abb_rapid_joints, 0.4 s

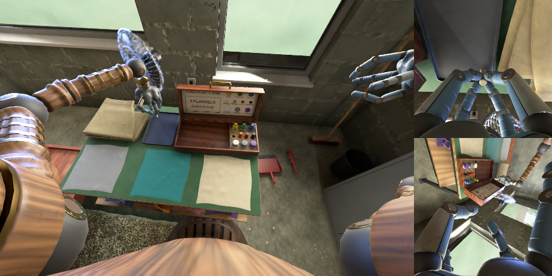R joints 69 57 -37 87 107 -115 -22, 609 -503 1243, 17 81 -56, 67 33 67, 40, tips 0 -30 179, 146 0 157, 0 30 179, -146 0 157. L joints 53 78 -100 86 79 -79 -11, 733 365 903, 0 0 -100, -70 71 0, 13, tips 0 17 179, 16 0 179, 0 -16 179, -17 0 179. Torso joints 398. Camera 105 2 1629, 53 4 -85, 7 -100 0
T_ROB_R: MoveAbsJ [69.0,57.5,-36.7,86.7,106.6,-115.2,-21.8], vmax, fine, tool0;
T_ROB_R: g_MoveTo 40.5;
T_ROB_R: Set_thumb [0.0,-30.1,178.9];
T_ROB_R: Set_index [145.8,0.0,157.5];
T_ROB_R: Set_middle [-0.3,30.0,178.6];
T_ROB_R: Set_ring [-145.8,0.0,157.3];
T_ROB_L: MoveAbsJ [53.0,77.8,-100.3,85.5,78.6,-78.8,-10.8], vmax, fine, tool0;
T_ROB_L: g_MoveTo 13.5;
T_ROB_L: Set_thumb [0.0,16.9,178.6];
T_ROB_L: Set_index [16.4,0.0,178.7];
T_ROB_L: Set_middle [0.3,-16.2,179.0];
T_ROB_L: Set_ring [-16.8,-0.3,178.9];
Set_torso [398.0];

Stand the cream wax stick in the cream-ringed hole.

T_ROB_R: g_MoveTo 40.2;
T_ROB_R: Set_index [145.5,0.0,158.1];
T_ROB_R: Set_middle [-0.3,29.8,178.6];
T_ROB_R: Set_ring [-145.6,0.0,157.5];
T_ROB_L: MoveAbsJ [53.5,79.3,-98.5,87.2,79.8,-80.9,-10.3], vmax, fine, tool0;
T_ROB_L: g_MoveTo 0.0;
T_ROB_L: Set_thumb [0.0,11.5,176.6];
T_ROB_L: Set_index [10.0,-0.1,175.8];
T_ROB_L: Set_middle [0.1,-9.4,175.5];
T_ROB_L: Set_ring [-9.8,-0.3,175.2];
